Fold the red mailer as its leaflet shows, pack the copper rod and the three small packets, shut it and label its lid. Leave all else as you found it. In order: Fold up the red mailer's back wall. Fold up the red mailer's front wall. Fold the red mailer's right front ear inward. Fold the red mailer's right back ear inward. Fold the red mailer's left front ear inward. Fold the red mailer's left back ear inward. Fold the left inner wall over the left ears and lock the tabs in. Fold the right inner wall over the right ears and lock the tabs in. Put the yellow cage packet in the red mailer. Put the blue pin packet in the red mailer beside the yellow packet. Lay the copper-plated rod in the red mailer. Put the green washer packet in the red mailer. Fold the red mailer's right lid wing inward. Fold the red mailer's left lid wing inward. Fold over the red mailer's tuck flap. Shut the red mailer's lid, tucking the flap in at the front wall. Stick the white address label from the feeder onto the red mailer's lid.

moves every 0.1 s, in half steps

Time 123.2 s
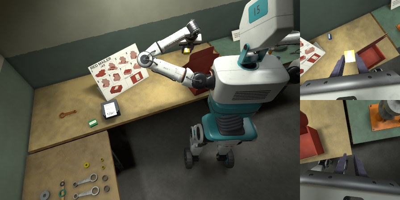C554 R666740492500599514600500501030e735655458 L549692492500590544600500501040e484658435

hold
L502496502500498500500
L505476513500490500500
L514456523500482500500
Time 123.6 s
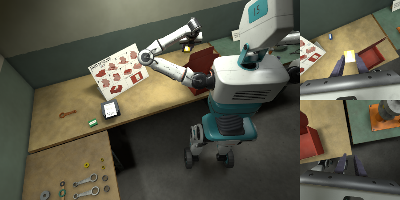C554 R666740492500599514600500501030e735655459 L550689494498590544600500506040e486656437

L534460517500480500500
L556476503500480500500
L574502483502484500500e554440541
L588524466502488500500e560440540
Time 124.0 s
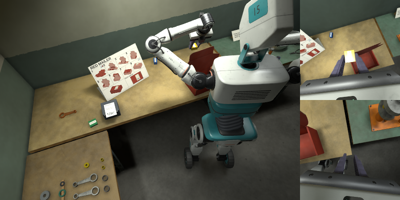C554 R666740492500599514600500501030e735655459 L563686493491590544598500520040e496643447

L592534459500492500500e570442541
L592536461498492498500e580444542
L588540464498490498500
L581546474500490498500
